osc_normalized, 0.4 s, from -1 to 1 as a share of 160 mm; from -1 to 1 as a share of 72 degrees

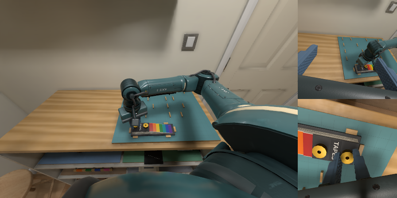R 381 -134 62, 1 -1 -100, 7 100 0, 22. L 344 134 422, 63 -66 -41, -72 -70 3, 110. Base. Head -31 40. Camera 102 -43 466, 66 -39 -64, -51 -86 0

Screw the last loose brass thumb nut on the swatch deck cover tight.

[0.000, 0.000, 0.005, 0.009, 0.000, -0.714, 0.83, 0.000, 0.000, 0.000, 0.000, 0.000, 0.000, -1.00, 0.000, 0.000, 0.000, 0.000, 0.000]
